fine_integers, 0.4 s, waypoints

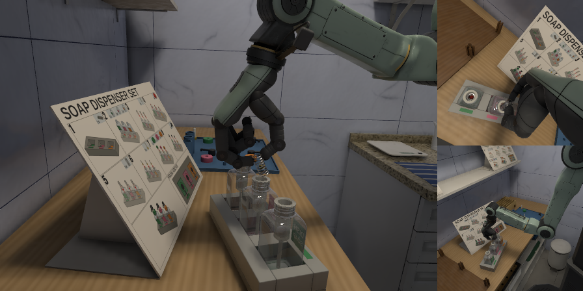R 423 270 163, -35 -15 -92, 85 36 -38, 4, tips 23 38 129, 25 69 131, 8 52 82, -13 49 73. Base. Camera 295 766 341, 36 -89 -28, -92 -39 4
42330,27004,16304,-15879,-24094,4781,401,2264,3764,12863,2490,6900,13058,804,5249,8243,-1304,4943,7343,0,0,0

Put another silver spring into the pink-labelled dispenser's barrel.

42607,26817,15707,-15855,-23993,4281,70,2307,3991,12798,2525,6667,12962,801,5251,8235,-1302,4896,7404,10,-1,3
